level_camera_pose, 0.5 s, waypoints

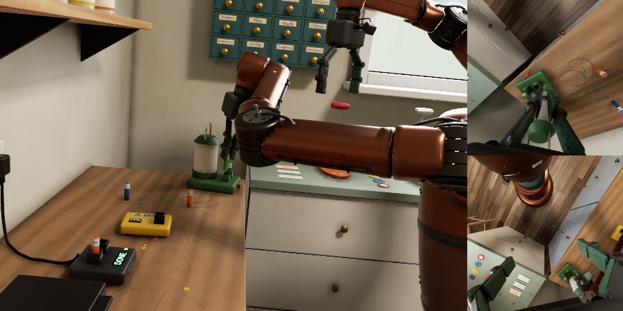R 282 102 1270, 0 100 0, -72 0 -69, 138. L 14 312 1391, -16 96 23, -83 0 -56, 13. Camera 444, 2 22 97, 100 -9 0
R570525567500600500428500431138 L503578598484596523417500444013

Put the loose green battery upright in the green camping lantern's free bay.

L504580607484596524417500444000
